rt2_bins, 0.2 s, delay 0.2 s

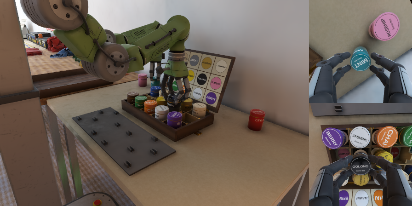R 394 -158 882, 0 0 -100, -1 100 0, 34, tips 19 -25 146, 18 25 146, -18 24 146, -18 -24 146. L 587 195 852, 0 0 -100, 70 72 0, 48, tips 18 32 146, 18 -32 146, -18 -32 146, -18 32 146. Base. Camera -155 -707 1189, 58 71 -39, 78 -63 1

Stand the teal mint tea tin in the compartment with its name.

0 128 128 122 128 128 128 216 128 128 128 128 128 128 128 128 128 128 128 128 128 128 127 128 128 128 188 128 126 128 128 130 128 128 131 128 128 125 128 128 128 128
